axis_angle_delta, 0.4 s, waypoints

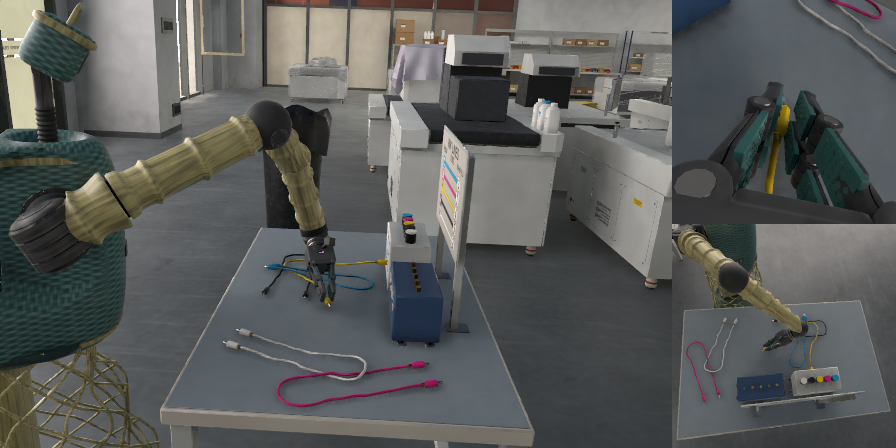R 721 -50 46, -5 -84 -54, -100 6 0, 14. Base. Camera 265 -1497 726, 30 91 -30, 95 -30 3

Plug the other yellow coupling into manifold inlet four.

position: 1.3 -3.5 4.0; rotation: 0.39 0.10 0.92 23.4; gripper: 0.0
base: 0.0 0.0 0.0
